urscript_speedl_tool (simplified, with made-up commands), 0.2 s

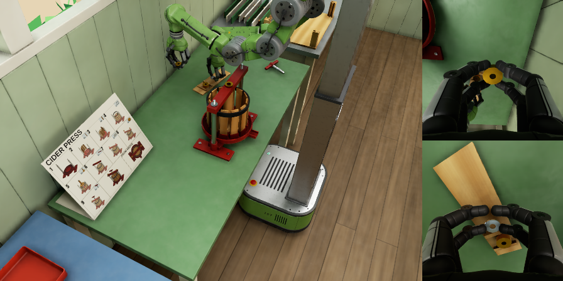R 31 1199 1575, -1 100 0, 44 0 -90, 2, tips 18 -12 128, 18 6 127, -18 17 131, -18 -18 131. L -149 1007 1424, 0 100 0, -91 0 41, 7, tips 19 12 145, 18 -11 145, -18 -11 145, -18 11 145. Base. Camera 1228, 0 73 68, 100 0 0

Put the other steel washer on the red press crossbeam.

right: speedl(in_tool([-0.003, -0.001, -0.114, 0.00, 0.00, 0.00]), a=5)
right: rq_move(251)
right: set_thumb([0.000, 0.000, 0.000])
right: set_index([0.000, 0.000, 0.000])
right: set_middle([0.000, 0.000, 0.000])
right: set_ring([0.000, 0.000, 0.000])
left: speedl(in_tool([0.000, 0.000, 0.000, 0.00, 0.00, 0.00]), a=5)
left: rq_move(255)
left: set_thumb([-0.001, -0.010, -0.002])
left: set_index([0.000, 0.009, -0.008])
left: set_middle([0.000, 0.011, -0.008])
left: set_ring([0.000, -0.009, -0.008])
set_base([0.000, 0.000, 0.00])
